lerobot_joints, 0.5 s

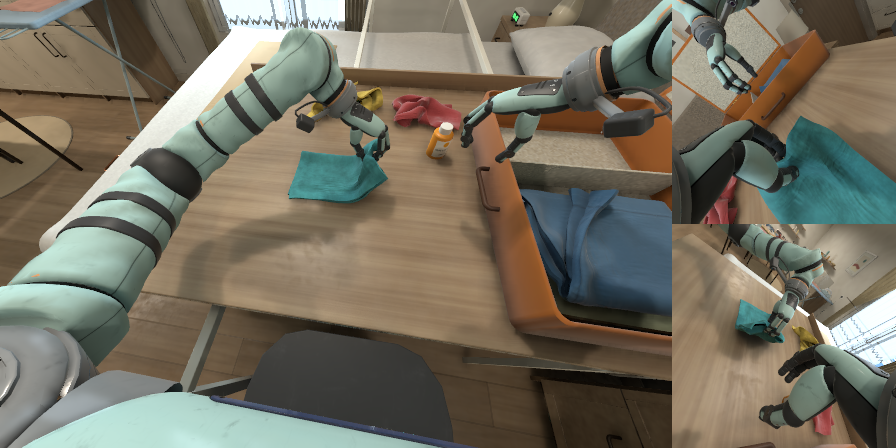R joints 102 84 -78 114 126 -61 12, 494 -182 163, 0 1 -100, 57 82 1, 44, tips 13 11 105, 18 67 105, 3 67 105. L joints 76 35 -41 85 120 -92 -8, 534 5 86, 0 -8 -100, 3 100 -8, 6, tips 13 -31 103, 17 -49 105, 3 -51 105. Torso joints 192. Base. Head 9 49. Camera 167 10 426, 50 10 -86, 15 -99 -3
{"right_j1.pos": 102.2, "right_j2.pos": 84.3, "right_j3.pos": -77.8, "right_j4.pos": 114.1, "right_j5.pos": 125.6, "right_j6.pos": -60.5, "right_j7.pos": 12.3, "right_grip.pos": 54, "right_thumb_x.pos": 12.7, "right_thumb_y.pos": 11.1, "right_thumb_z.pos": 104.5, "right_index_x.pos": 17.8, "right_index_y.pos": 67.4, "right_index_z.pos": 105.0, "right_middle_x.pos": 3.2, "right_middle_y.pos": 67.4, "right_middle_z.pos": 105.4, "left_j1.pos": 75.7, "left_j2.pos": 34.8, "left_j3.pos": -40.8, "left_j4.pos": 84.9, "left_j5.pos": 119.7, "left_j6.pos": -91.8, "left_j7.pos": -8.1, "left_grip.pos": 7, "left_thumb_x.pos": 13.0, "left_thumb_y.pos": -31.1, "left_thumb_z.pos": 103.0, "left_index_x.pos": 17.3, "left_index_y.pos": -48.7, "left_index_z.pos": 104.8, "left_middle_x.pos": 3.1, "left_middle_y.pos": -50.6, "left_middle_z.pos": 104.7, "t1.pos": 192.1, "forward.pos": 0.0, "left.pos": 0.0, "turn_left.pos": 0.0, "pan.pos": 8.5, "tilt.pos": 48.7}

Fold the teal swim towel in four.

{"right_j1.pos": 102.2, "right_j2.pos": 84.3, "right_j3.pos": -77.8, "right_j4.pos": 114.1, "right_j5.pos": 125.6, "right_j6.pos": -60.5, "right_j7.pos": 12.2, "right_grip.pos": 55, "right_thumb_x.pos": 12.8, "right_thumb_y.pos": 10.9, "right_thumb_z.pos": 104.5, "right_index_x.pos": 17.8, "right_index_y.pos": 66.9, "right_index_z.pos": 105.0, "right_middle_x.pos": 3.2, "right_middle_y.pos": 67.0, "right_middle_z.pos": 104.7, "left_j1.pos": 72.1, "left_j2.pos": 40.0, "left_j3.pos": -35.8, "left_j4.pos": 87.4, "left_j5.pos": 125.6, "left_j6.pos": -91.8, "left_j7.pos": -11.5, "left_grip.pos": 0, "left_thumb_x.pos": 14.0, "left_thumb_y.pos": -41.1, "left_thumb_z.pos": 100.0, "left_index_x.pos": 17.3, "left_index_y.pos": -40.9, "left_index_z.pos": 102.0, "left_middle_x.pos": 4.0, "left_middle_y.pos": -46.5, "left_middle_z.pos": 103.1, "t1.pos": 192.1, "forward.pos": 0.0, "left.pos": 0.0, "turn_left.pos": 0.0, "pan.pos": 8.5, "tilt.pos": 48.7}
